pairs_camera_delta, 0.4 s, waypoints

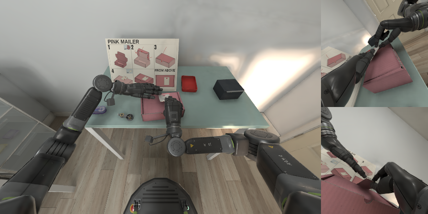R 29 -31 529, -11 -48 87, 6 -88 -47, 0, tips 15 41 124, 16 53 126, 6 44 68, -10 41 61, -21 40 55. L -82 -29 582, 32 52 79, -90 43 9, 28, tips 56 -104 74, 26 -141 101, 4 -153 102, -18 -145 98, -40 -123 85. Base. Head 0 42. Camera 1269, 0 -63 -77

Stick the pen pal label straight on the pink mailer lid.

R: position x=+0 y=+3 z=+3 thumb thumb_x=+1 thumb_y=+4 thumb_z=-1 index index_x=+1 index_y=-3 index_z=-1 middle middle_x=+0 middle_y=+0 middle_z=+1 ring ring_x=+0 ring_y=+0 ring_z=+0 little little_x=+0 little_y=+0 little_z=+0 | L: position x=+22 y=+29 z=+33 rotation rx=+1.4 ry=+2.8 rz=-2.9 grip=+1 thumb thumb_x=+0 thumb_y=+0 thumb_z=+0 index index_x=+0 index_y=-3 index_z=-4 middle middle_x=+0 middle_y=+0 middle_z=+0 little little_x=+0 little_y=+0 little_z=+1 | base forward=+0 left=+0 turn_left=+0.0
